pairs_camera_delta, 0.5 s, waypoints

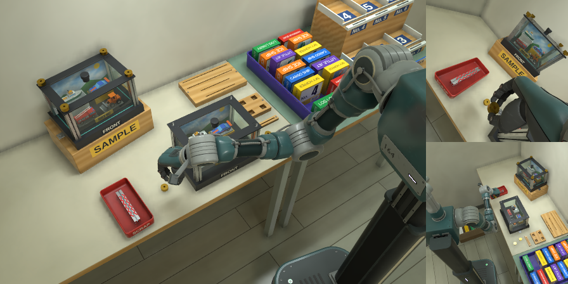R -122 110 1173, -1 64 77, -82 -45 36, 19, tips 15 28 124, 24 62 126, 6 62 125, -10 42 56, -22 42 51. Base. Camera 1130, 0 -63 -78

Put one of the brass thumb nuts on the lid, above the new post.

position x=+56 y=-86 z=-11 rotation rx=-0.1 ry=+1.9 rz=+1.7 grip=-15 thumb thumb_x=+1 thumb_y=+16 thumb_z=-5 index index_x=-1 index_y=-9 index_z=-3 middle middle_x=-1 middle_y=-7 middle_z=-3 ring ring_x=+0 ring_y=-1 ring_z=+1 little little_x=+1 little_y=-1 little_z=+1 | base forward=+0 left=+0 turn_left=+0.0
